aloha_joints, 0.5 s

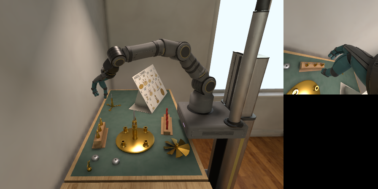R joints -22 36 6 60 -38 68 68, 600 165 1104, 0 0 -100, 84 -54 0, 44, tips 13 11 104, 20 67 105, 5 67 105. Torso joints 574. Base. Camera 398 870 1414, 1 -92 -40, -100 -1 -1
[-0.385, 0.623, 0.102, 1.044, -0.659, 1.187, 1.193, 0.54, 0.013, 0.011, 0.104, 0.020, 0.067, 0.105, 0.005, 0.067, 0.105, 0.574, 0.000, 0.000, 0.000]

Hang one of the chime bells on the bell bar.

[-0.407, 0.806, 0.112, 1.153, -0.731, 0.814, 1.169, 0.54, 0.013, 0.011, 0.104, 0.020, 0.067, 0.105, 0.005, 0.067, 0.105, 0.574, 0.000, 0.000, 0.000]
